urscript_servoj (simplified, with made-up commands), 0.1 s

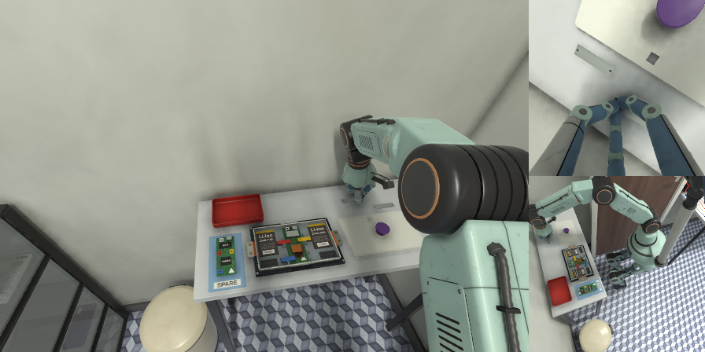R joints -2 38 69 -19 60 -92, 610 -43 817, 6 -27 -96, -22 94 -28, 2, tips 0 -5 145, 10 3 148, -11 4 147. Torso joints 134. Base. Camera 68 217 1390, 73 6 -68, 8 -100 0
servoj([-0.0415, 0.6660, 1.2040, -0.3303, 1.0396, -1.5987])
rq_move(252)
set_thumb([0.000, -0.005, 0.145])
set_index([0.010, 0.003, 0.148])
set_middle([-0.011, 0.004, 0.147])
set_torso([0.134])
set_base([0.000, 0.000, 0.0000])

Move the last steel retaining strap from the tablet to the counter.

servoj([-0.0414, 0.6668, 1.2052, -0.3311, 1.0374, -1.5980])
rq_move(255)
set_thumb([0.000, -0.008, 0.145])
set_index([0.005, 0.003, 0.145])
set_middle([-0.007, 0.004, 0.145])
set_base([0.000, 0.000, -0.0001])
